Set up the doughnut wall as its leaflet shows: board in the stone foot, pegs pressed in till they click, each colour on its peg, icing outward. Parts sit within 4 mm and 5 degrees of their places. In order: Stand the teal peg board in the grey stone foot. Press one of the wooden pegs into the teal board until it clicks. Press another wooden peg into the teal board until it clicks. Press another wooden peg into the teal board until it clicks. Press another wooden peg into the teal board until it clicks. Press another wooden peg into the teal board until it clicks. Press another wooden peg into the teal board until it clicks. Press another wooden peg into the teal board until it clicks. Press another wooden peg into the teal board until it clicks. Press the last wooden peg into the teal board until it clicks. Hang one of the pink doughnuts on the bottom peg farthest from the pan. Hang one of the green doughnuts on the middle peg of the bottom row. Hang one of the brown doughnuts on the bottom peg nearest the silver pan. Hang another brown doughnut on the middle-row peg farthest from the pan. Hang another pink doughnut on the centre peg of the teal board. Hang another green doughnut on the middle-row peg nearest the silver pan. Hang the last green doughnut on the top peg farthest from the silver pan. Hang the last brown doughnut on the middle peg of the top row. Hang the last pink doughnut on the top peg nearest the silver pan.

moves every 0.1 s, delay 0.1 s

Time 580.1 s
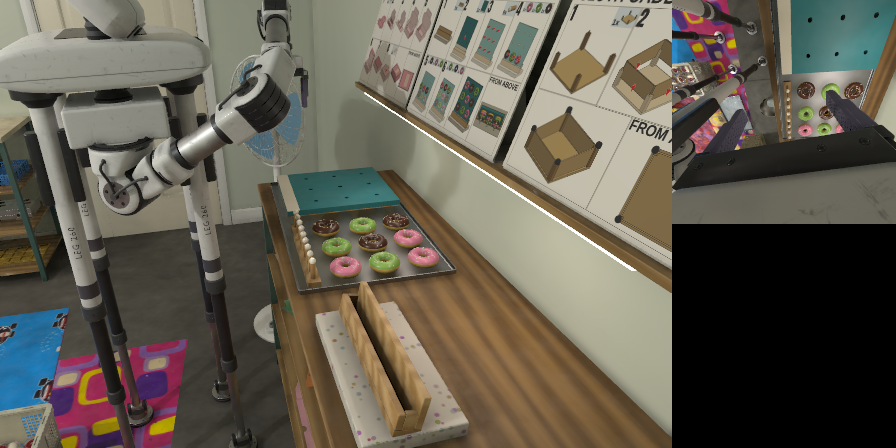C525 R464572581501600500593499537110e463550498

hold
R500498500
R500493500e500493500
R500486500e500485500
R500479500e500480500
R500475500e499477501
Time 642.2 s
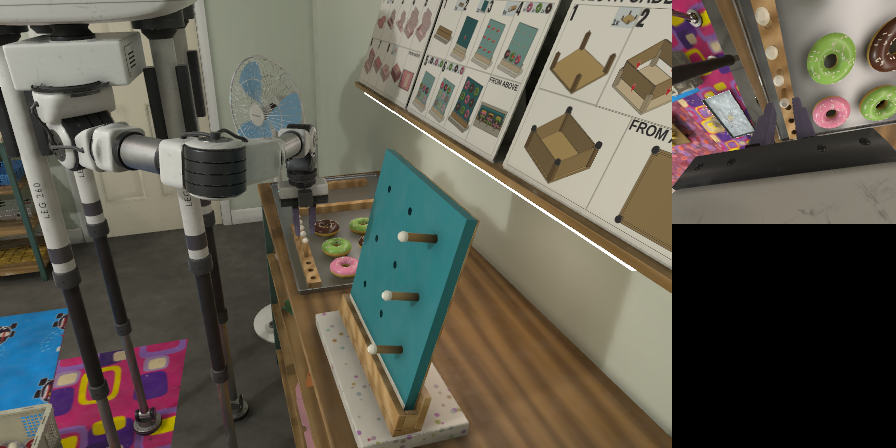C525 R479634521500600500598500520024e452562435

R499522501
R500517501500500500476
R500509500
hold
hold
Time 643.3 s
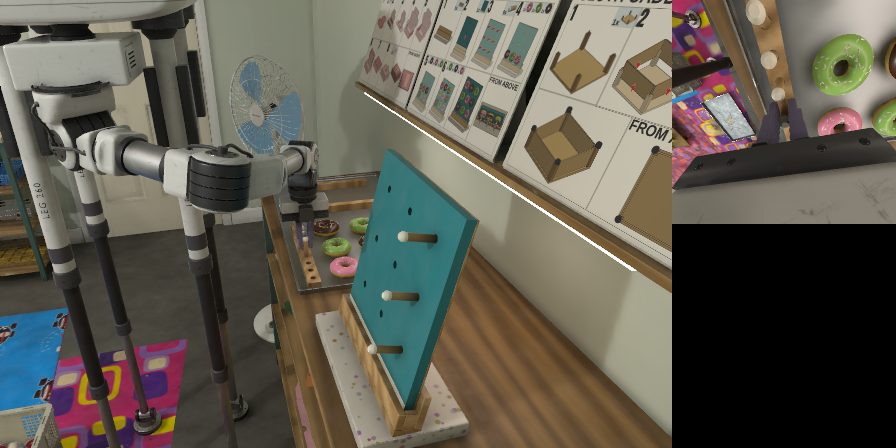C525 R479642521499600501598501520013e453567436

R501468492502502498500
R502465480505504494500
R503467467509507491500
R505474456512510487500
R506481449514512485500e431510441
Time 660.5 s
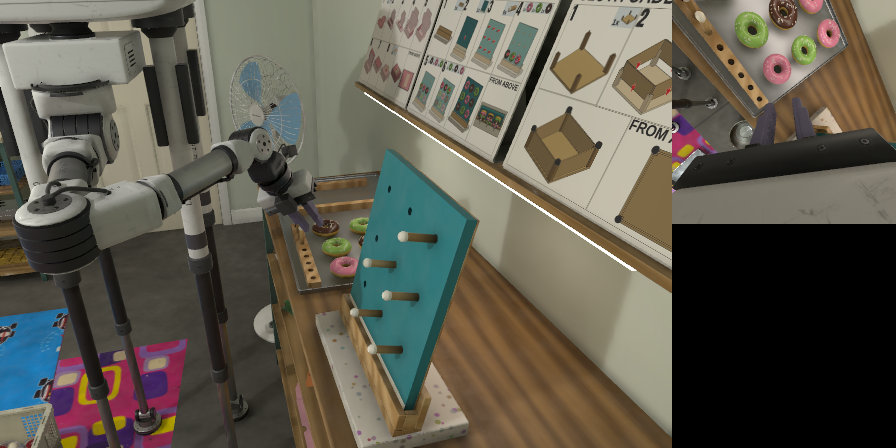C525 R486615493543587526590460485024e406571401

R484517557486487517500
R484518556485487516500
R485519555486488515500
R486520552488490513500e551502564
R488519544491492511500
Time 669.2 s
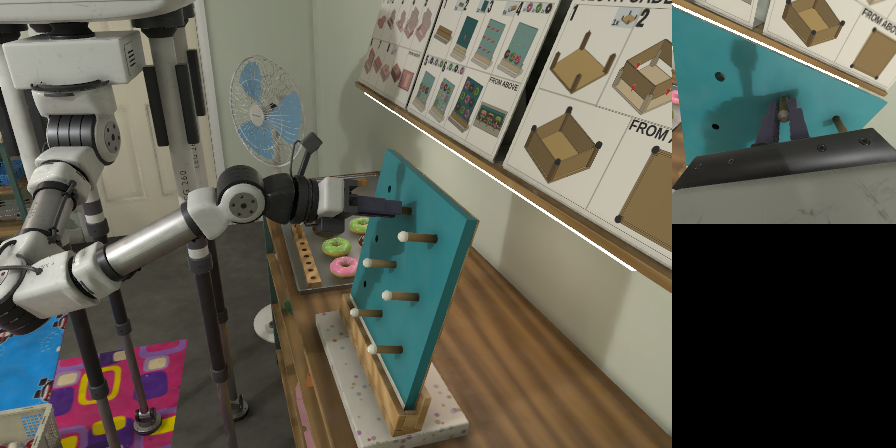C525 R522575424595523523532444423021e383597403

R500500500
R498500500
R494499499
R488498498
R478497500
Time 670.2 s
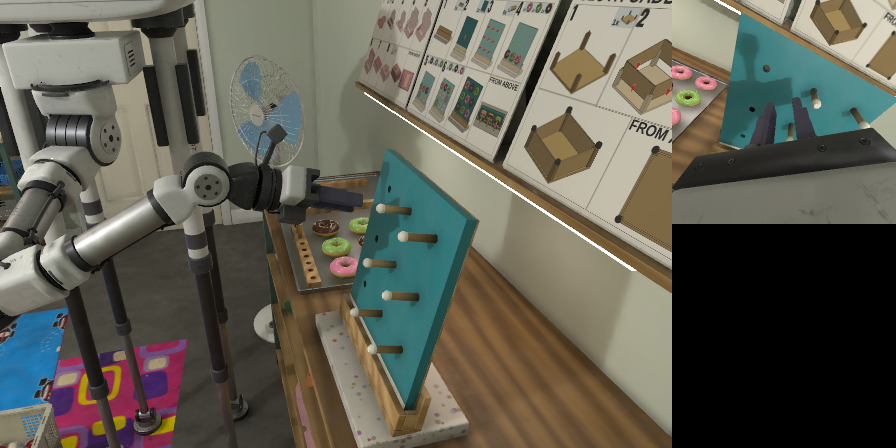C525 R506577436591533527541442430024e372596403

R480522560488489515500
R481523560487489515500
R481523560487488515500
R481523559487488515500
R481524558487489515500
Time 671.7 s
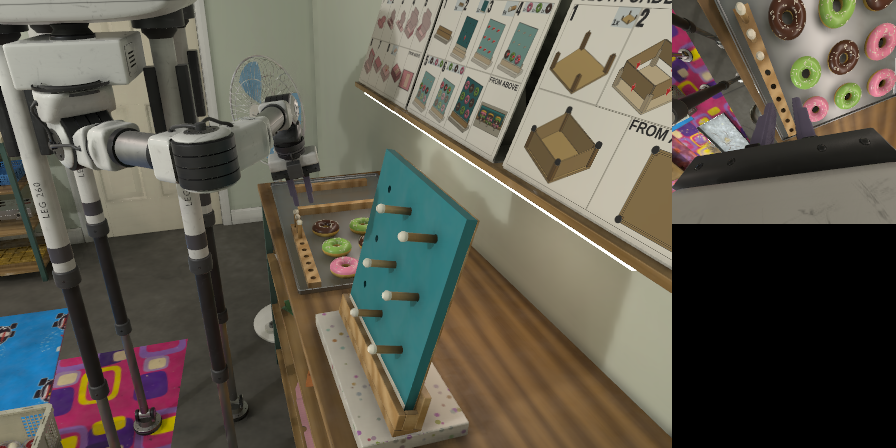C525 R479618530514599510598485510024e450556432

R488533535492493510500
R492526524495496506500
R496517514498498503500
R499508505
hold
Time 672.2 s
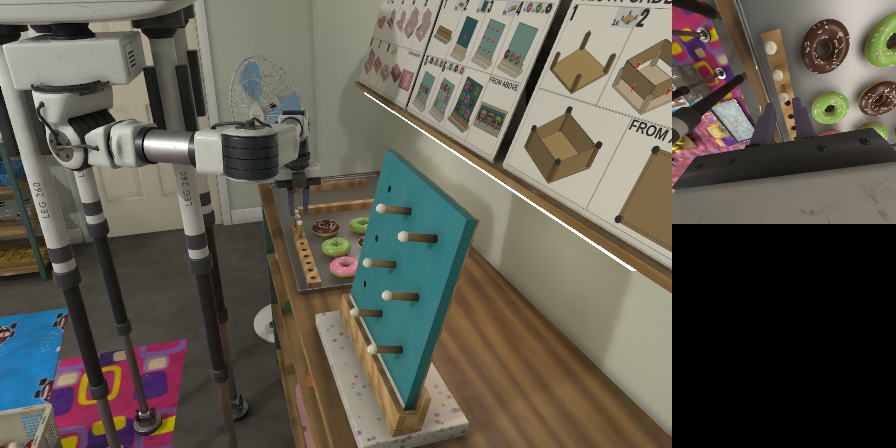C525 R475632545500600500598500520024e463562456

hold
hold
R500506500
R499513500500499500500
R499520500
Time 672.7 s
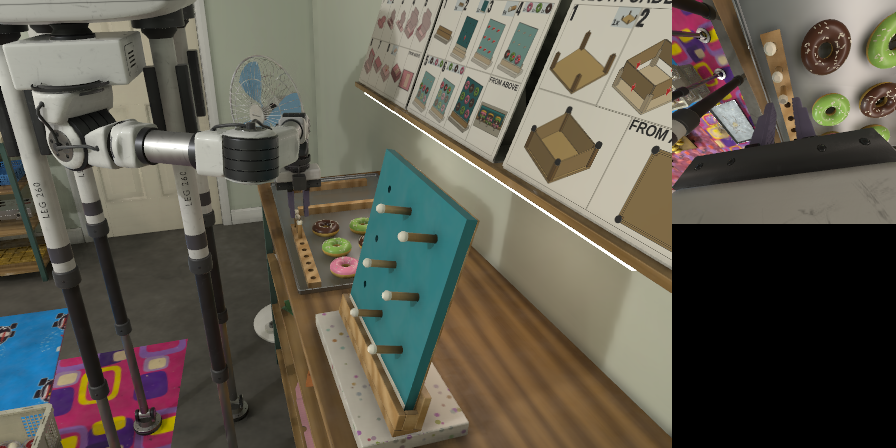C525 R475633544500600500598500520024e463563455

R500523500
R500522500
R500516500500500499476
R500509500
hold
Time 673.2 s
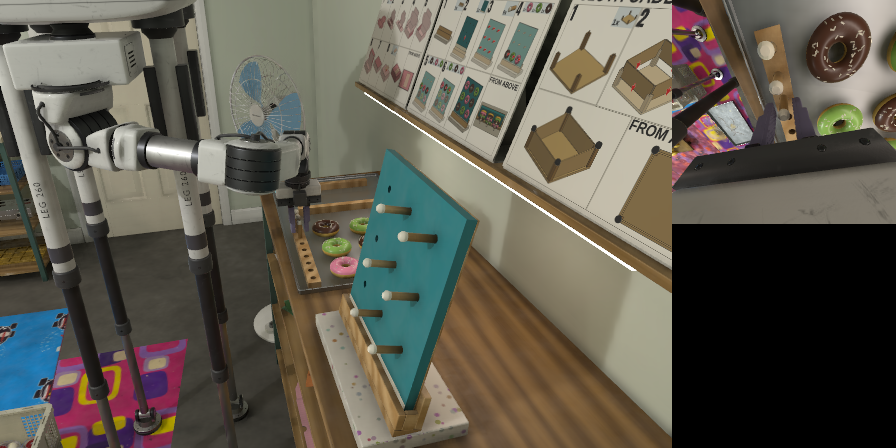C525 R475644544501600500598499521024e463568456

hold
hold
hold
R500499500
R500494500
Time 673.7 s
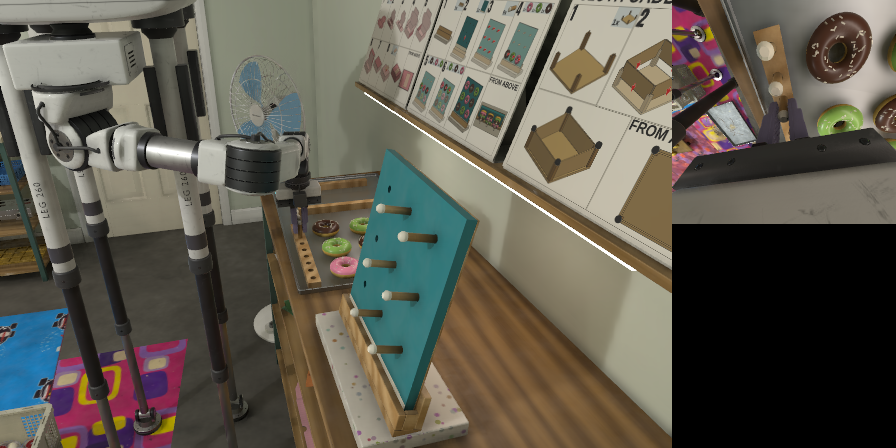C525 R475644544501600500598499521013e463568456

R500487500
R500477497e498491495
R501468491e497486490
R502465478e492483477
R504468464
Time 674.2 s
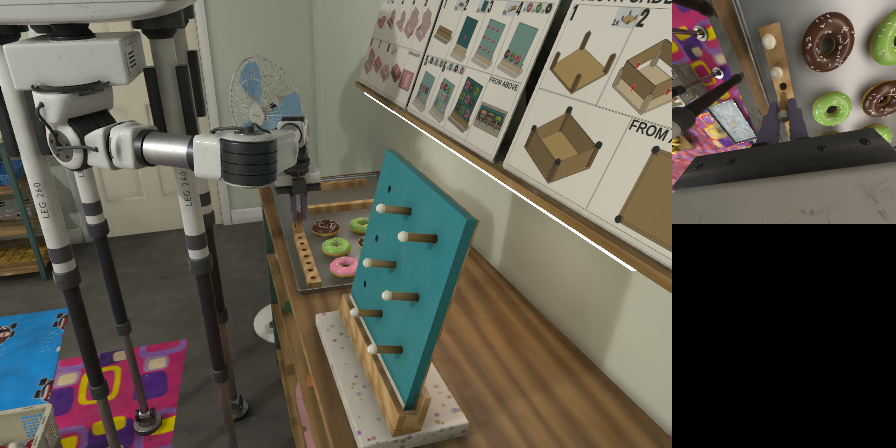C525 R475632542501600500598499521013e462564454

R506475451501501500500
R507484444501501499500
R508489446504504495500
R509493451508507491500
R509496457512510487500
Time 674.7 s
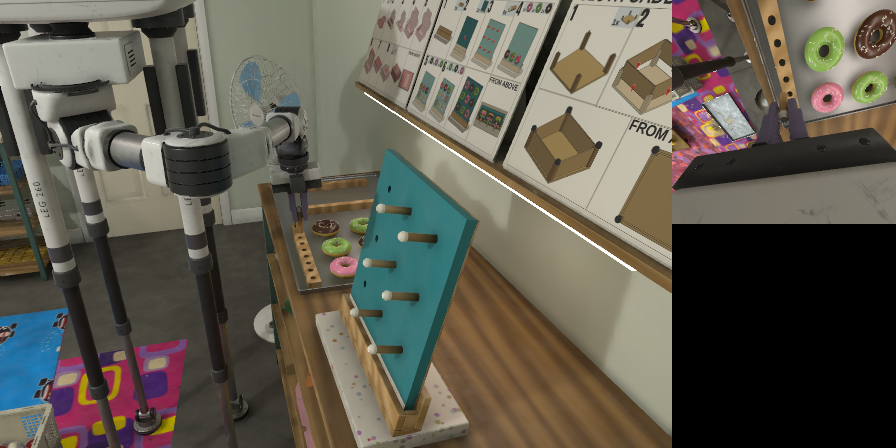C525 R478622515507600505598493516013e448557429

R510497461514512485500
R510497463515512484500
R510497464515512483500e433531463
R510497463515513483500e429535470
R511496462515513483500
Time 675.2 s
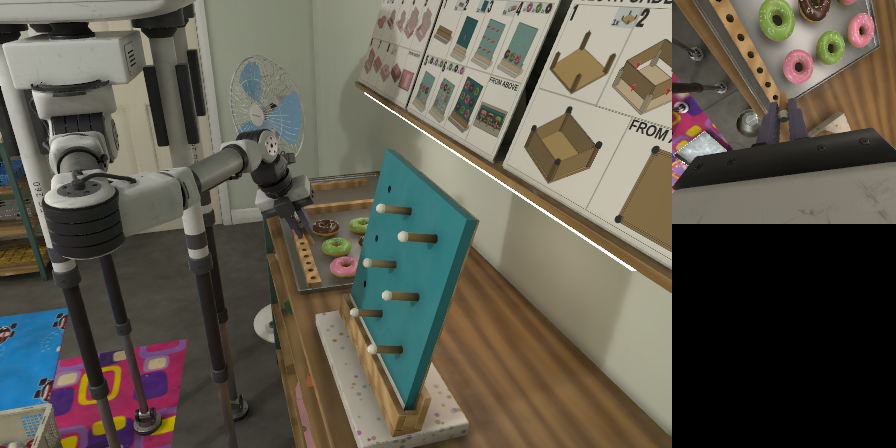C525 R483620491542587526591460486013e407571401

R511496462515513483500
R511497462515513483500
R511497461515513483500
R511497460515512483500
R511497460515512483500
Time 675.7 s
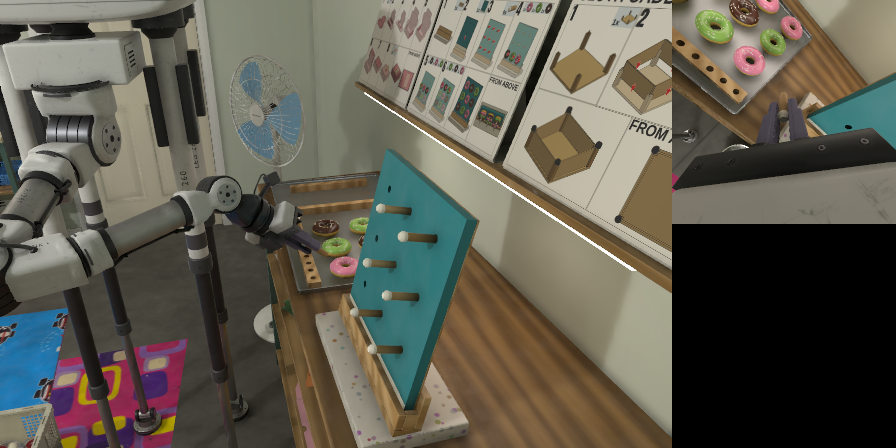C525 R487619471571563532570444456013e376588400

R512498459515513484500
R513498459515513484500
R515499459514512484500
R517502464511510487500
R518503472508507491500
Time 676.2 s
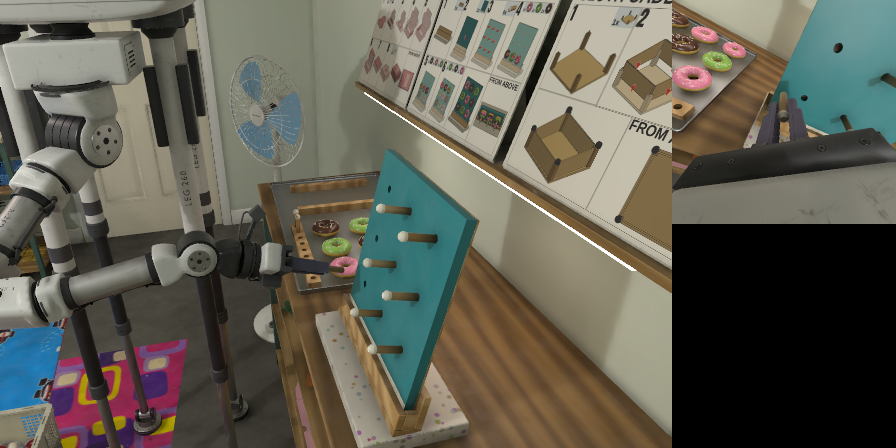C525 R495618447593527525537442427013e352609414

R515503484504504496500
R510502494
R505502499
R502501500500500499500
hold
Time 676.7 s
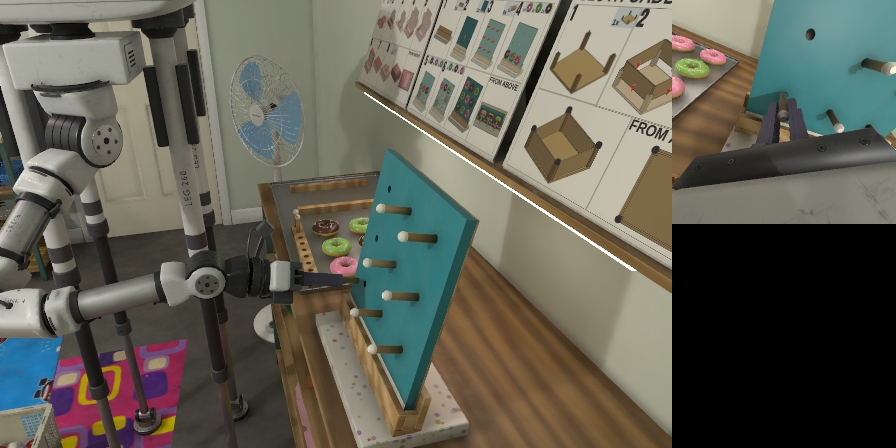C525 R499619443595523523532444424013e355612414

hold
hold
R501501500
R503502499
R503503499
R503503499
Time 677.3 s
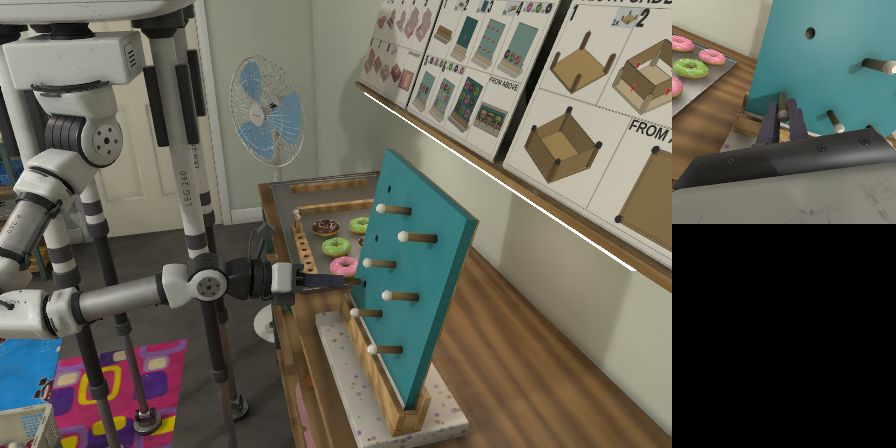C525 R500620443595522523532443424013e356612414

R504503500
R505502501
R505501502
R505501502
R505501501
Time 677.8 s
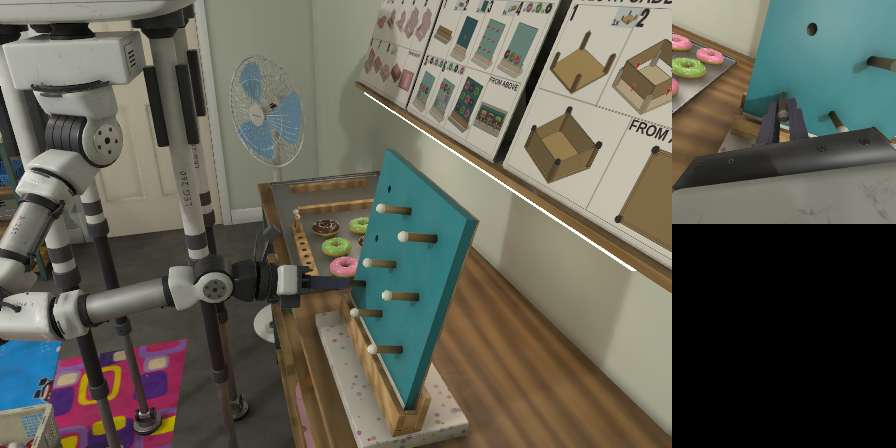C525 R502621443595522523532443424013e358613414

R505501501
R505501501
R506501501
R506501502
R506501502
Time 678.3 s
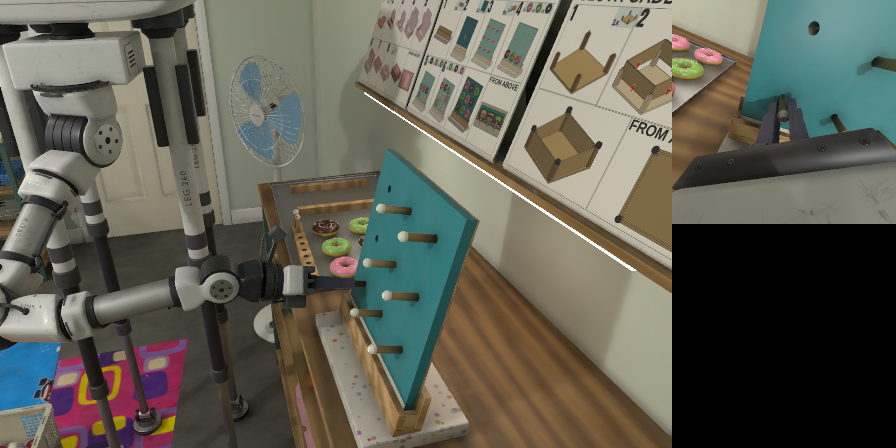C525 R505621443595522523532443424013e360614415

hold
hold
R502501501501500500500
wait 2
R500500500
hold
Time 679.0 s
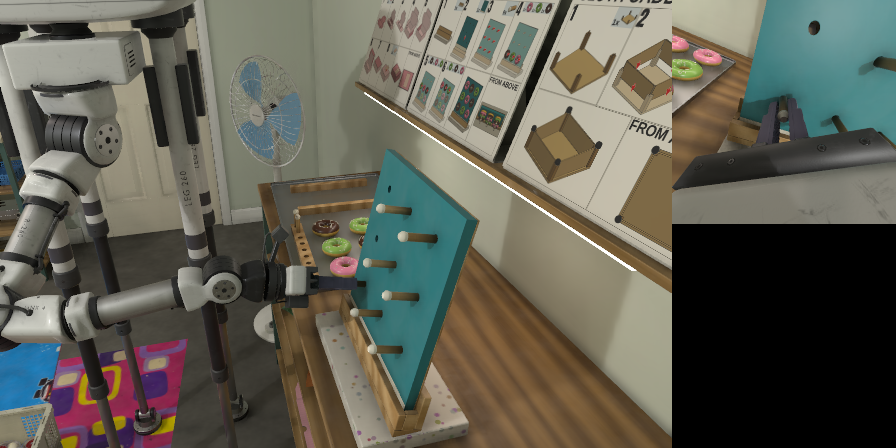C525 R506622444595522523532444424013e361615415

hold
hold
R500500500500500500514
R500500500500500500511
hold
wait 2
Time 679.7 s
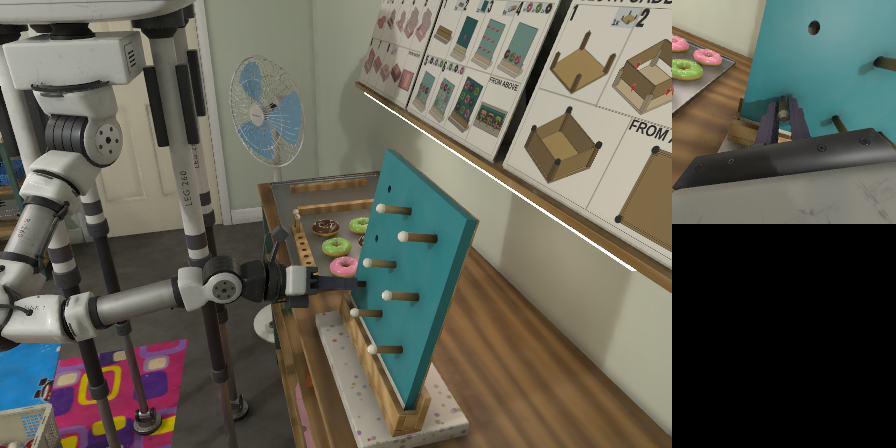C525 R506621444595522523532444424023e361615415

hold
hold
R497500499
R492499498
R484497499499500501500
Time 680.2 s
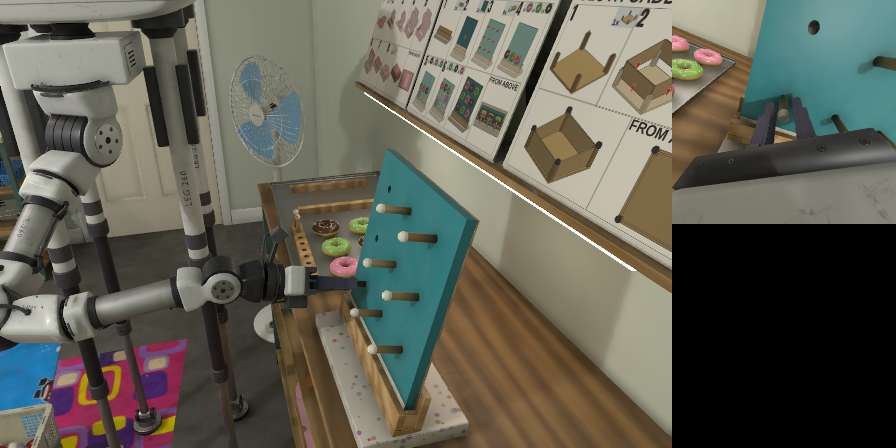C525 R505621443595522523532444424024e361615415

R476495501499499501500
R473495510497497504500
R474497522494495507500
R479499533490492511500
R484502540487489514500e518475480
